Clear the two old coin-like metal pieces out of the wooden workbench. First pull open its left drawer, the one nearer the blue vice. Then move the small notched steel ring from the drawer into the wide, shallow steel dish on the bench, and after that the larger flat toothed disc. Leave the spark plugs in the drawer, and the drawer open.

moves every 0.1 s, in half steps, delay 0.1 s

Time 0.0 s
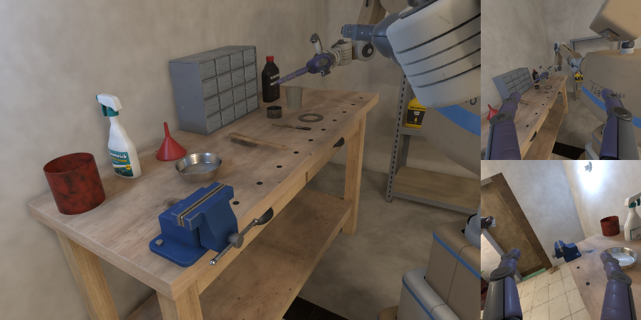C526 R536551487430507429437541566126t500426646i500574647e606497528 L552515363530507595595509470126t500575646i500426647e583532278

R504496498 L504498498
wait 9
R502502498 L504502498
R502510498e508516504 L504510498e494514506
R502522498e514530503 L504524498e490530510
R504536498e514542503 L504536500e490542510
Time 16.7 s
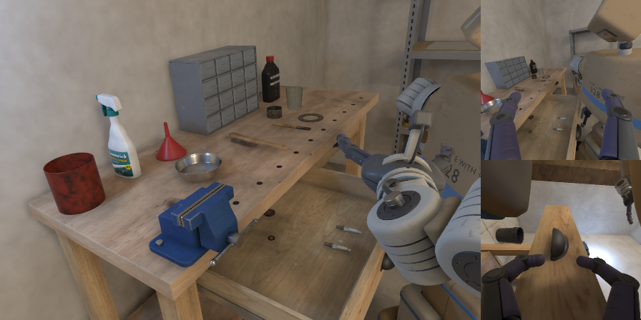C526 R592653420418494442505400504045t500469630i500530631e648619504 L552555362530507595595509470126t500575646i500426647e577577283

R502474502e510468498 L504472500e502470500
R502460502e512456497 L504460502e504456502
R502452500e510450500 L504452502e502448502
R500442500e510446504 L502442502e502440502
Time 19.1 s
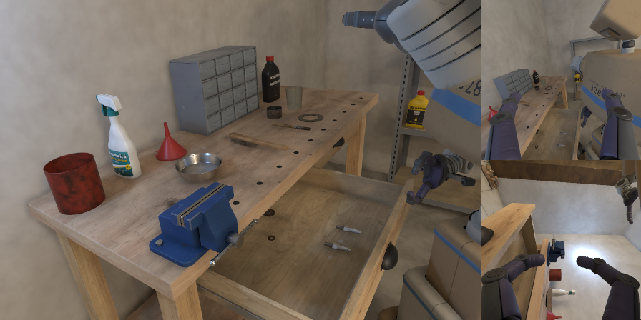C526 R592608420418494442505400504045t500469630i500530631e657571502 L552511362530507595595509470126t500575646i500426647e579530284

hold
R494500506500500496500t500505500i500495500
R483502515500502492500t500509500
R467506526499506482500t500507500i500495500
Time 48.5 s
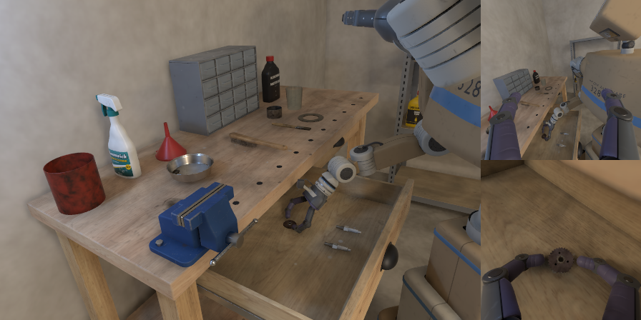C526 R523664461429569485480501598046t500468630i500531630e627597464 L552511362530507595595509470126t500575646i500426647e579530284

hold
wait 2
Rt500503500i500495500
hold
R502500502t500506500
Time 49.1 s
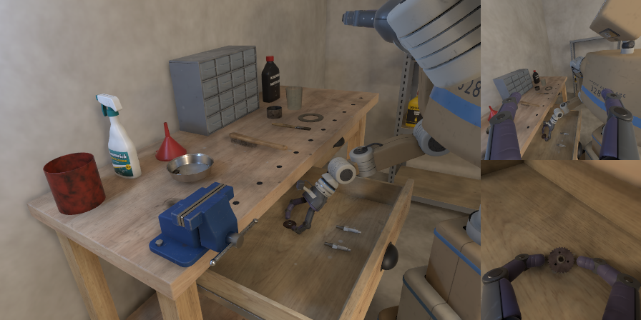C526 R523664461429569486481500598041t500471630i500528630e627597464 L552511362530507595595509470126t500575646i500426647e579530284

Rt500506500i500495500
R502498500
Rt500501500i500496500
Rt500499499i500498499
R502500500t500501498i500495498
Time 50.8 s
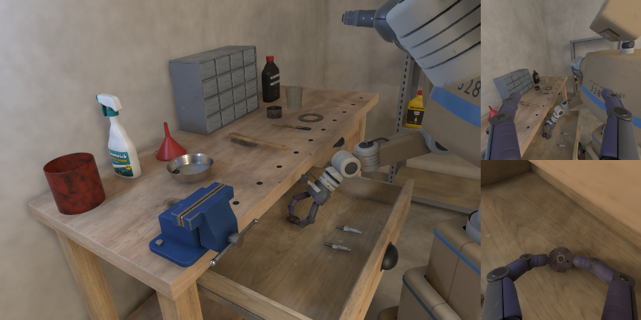C526 R528655457429568483476500597035t500474630i500526630e635596462 L552511362530507595595509470126t500575646i500426647e579530284

R529420445504484508500
R512412451504486510500i500495499
R488408465507490512500t500503499
R461410482509494512500i500494498
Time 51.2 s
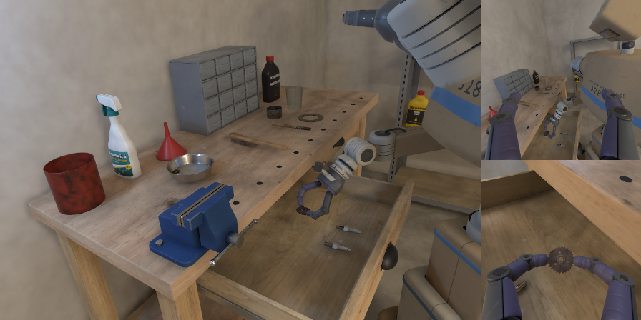C526 R532638447427565478467495594035t500474630i500525631e641593459 L552511362530507595595509470126t500575646i500426647e579530284

R440414501511498512500
R427424515508502508500t500504498
R419434526508506506500
R413442534506510504500
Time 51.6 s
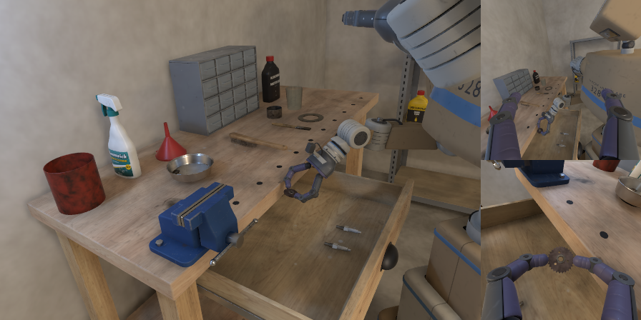C526 R516620448423561483468486594035t500474630i500525631e628597458 L552511362530507595595509470126t500575646i500426647e579530284

R414448538506512502500
R412454542506512500500
R412458544504514500500
R410462548502516498500
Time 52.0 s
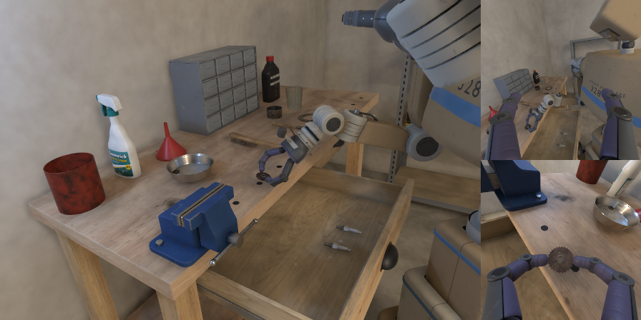C526 R497611456421561492476482595035t500474630i500525631e607598459 L552511362530507595595509470126t500575646i500426647e579530284

R410468550500516496500
R410472552498518496500
R410476554496520494500
R411482556494522492500
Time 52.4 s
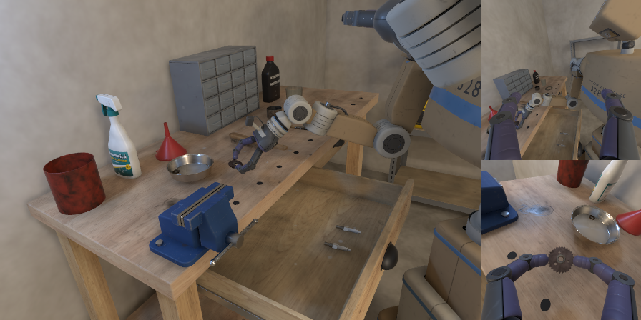C526 R480606464423563499486484598035t500474630i500525631e587593463 L552511362530507595595509470126t500575646i500426647e579530284

R413486558492522490500
R417494556487524489500
R424500552485524489500
R444504541486522491500
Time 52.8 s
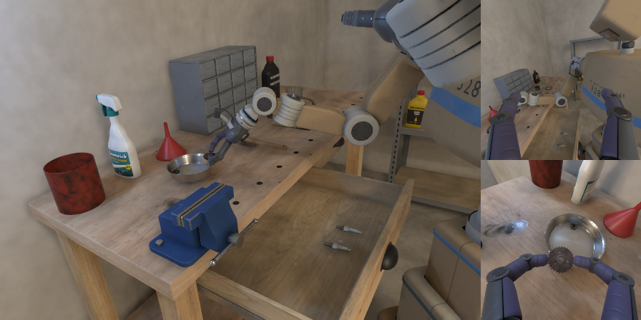C526 R462605476428570506500492600035t500474630i500525631e567580466 L551511362530507595595509470126t500575646i500426647e579530284

R463506530488516493500
R479506519492512494500
R490504510494508496500
R498500504t500503499
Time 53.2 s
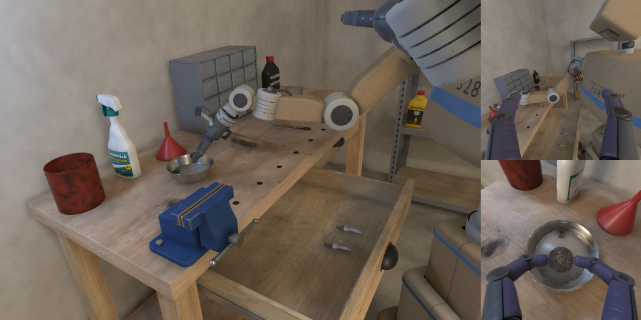C526 R454607481433574508510499599035t500474630i500525631e560573467 L551511362530507595595509470126t500575646i500426647e579530283

Rt500502499i500496498
hold
hold
hold
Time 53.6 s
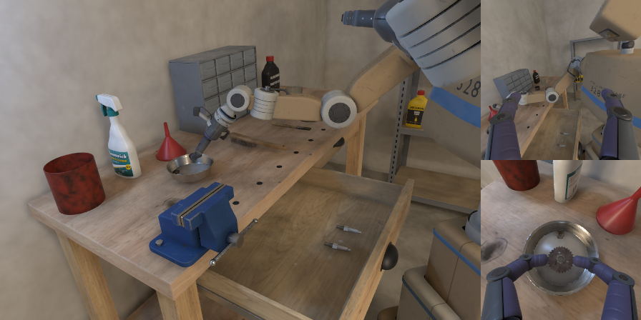C526 R454607481433574508512500599035t500474630i500525631e560573467 L551511362530507595595509470126t500575646i500426647e579530283

hold
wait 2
R496502502
R488512505
R480524505
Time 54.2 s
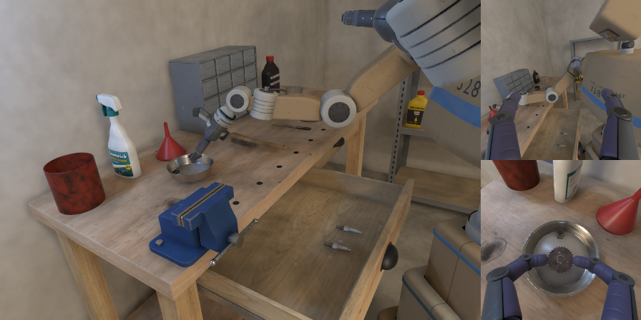C526 R452608482434574508512500599035t500473630i500525630e559572467 L552511362530507595595509470126t500575646i500426647e579530284

R478532503
R484534503500500502500
R492532502
R500526500500500502500t500503499i500495498
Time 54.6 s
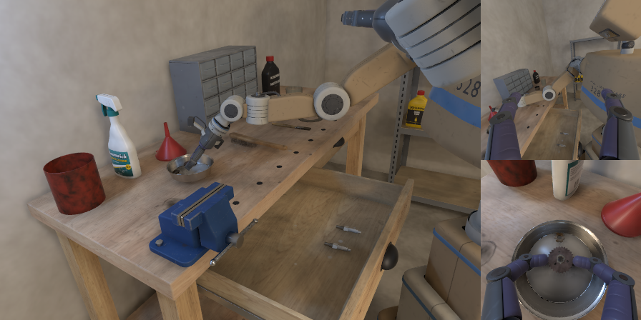C526 R448616483433574508512500599035t500473630i500525630e555566468 L551511362530507595595509470126t500575646i500426647e579530284

R502518500
R504512500500500502500
R504504500i500496498
hold
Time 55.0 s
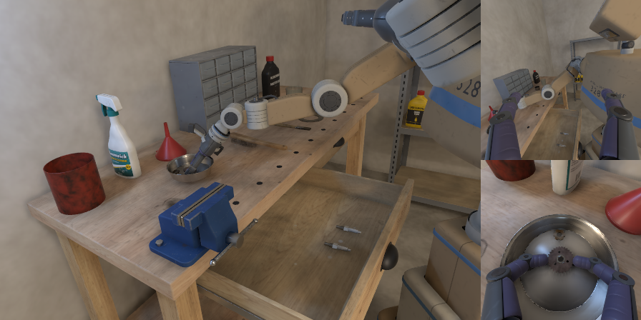C526 R447620483432573508512500599035t500473630i500525630e554565468 L551511362530507595595509470126t500575646i500426647e579530283

hold
R506496500i500496499
hold
Rt500502499i500497499
Rt500501500i500499500
Rt500499500i500501500
Rt500496500i500503500
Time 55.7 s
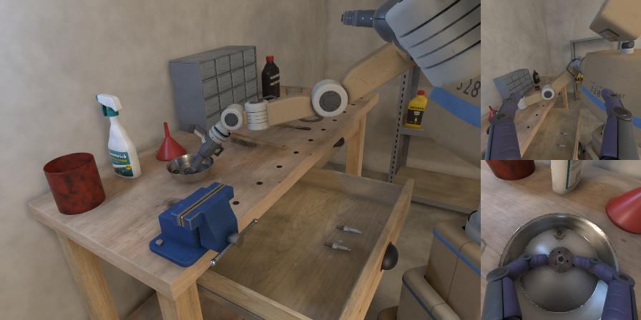C526 R447620483432573508512500599035t500474630i500525631e554565469 L551511362530507595595509470126t500575646i500426647e579530284

Rt500494501i500506500
Rt500495500
hold
R504494498
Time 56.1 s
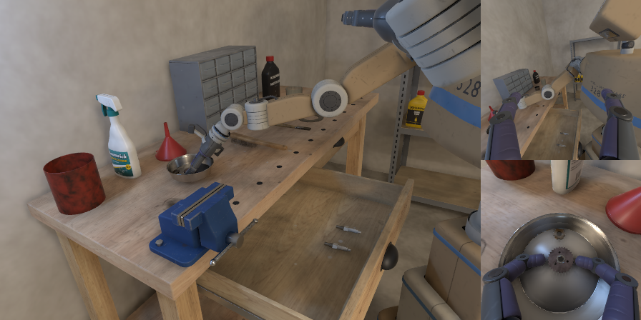C526 R447620483432573508512500599046t500468631i500530631e554565469 L551511362530507595595509470126t500575646i500426647e579530284

hold
R506488500
R506480500
R508466500
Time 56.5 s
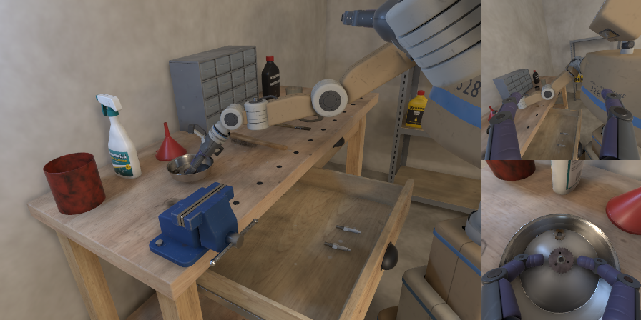C526 R447619483432573508512500599047t500468630i500531631e554566468 L551511362530507595595509470126t500575646i500426647e579530284

R510452500
R520440501502500502500e516522503
R534432502502500504500
R558432507500500508500
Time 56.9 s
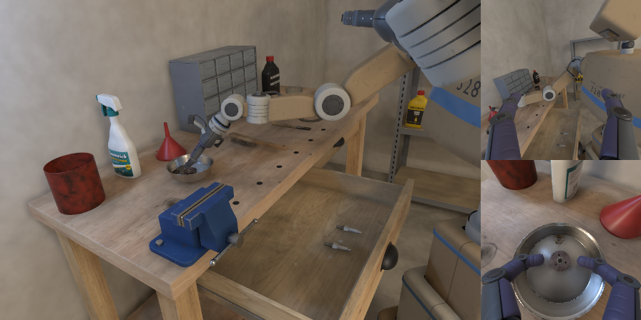C526 R450609483432573509512499599047t500468630i500531631e559572469 L551511362530507595595509470126t500575646i500426647e579530284

R579436510500500510500
R591444514500500510500
R591452514500500508500
R579466512502500508500
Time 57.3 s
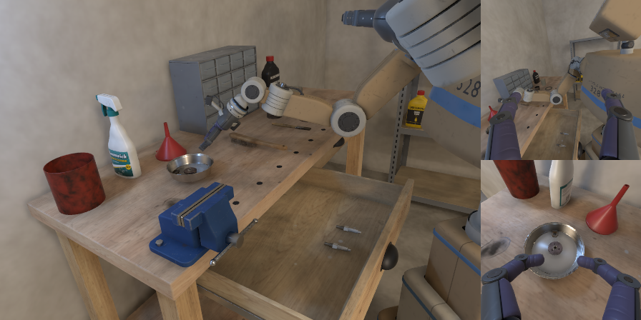C526 R465597485427568508512500599047t500468630i500531631e571584466 L552511362530507595595509470126t500575646i500426647e579530284

R568474509502500508500
R546484508
R530490505500500502500
R514494503
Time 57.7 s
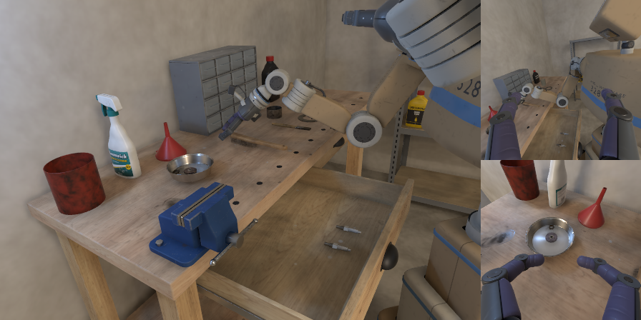C526 R477592487424564509512500599047t500468630i500531631e578588463 L552511362530507595595509470126t500575646i500426647e579530284

hold
hold
hold
R504496500
hold
